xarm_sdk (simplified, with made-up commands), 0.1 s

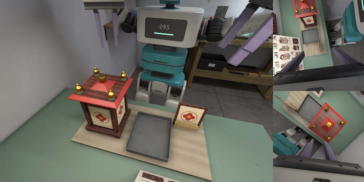R 395 -169 384, 0 0 -100, 58 -81 0, 44. L 386 245 409, 3 -31 -95, -100 -8 0, 128. Base. Camera 840 122 552, -73 -28 -62, -37 93 1
right.set_servo_cartesian([395.3, -169.4, 383.8, 180.0, 0.0, 35.6])
right.set_gripper_position(291)
left.set_servo_cartesian([386.0, 245.4, 409.2, -180.0, -18.2, -85.4])
left.set_gripper_position(850)
base.move(0.0, 0.0, 0.0)

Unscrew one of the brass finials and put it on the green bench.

right.set_servo_cartesian([402.3, -180.8, 371.8, 179.7, -0.4, 7.1])
left.set_servo_cartesian([386.1, 245.4, 409.2, -180.0, -18.2, -85.4])
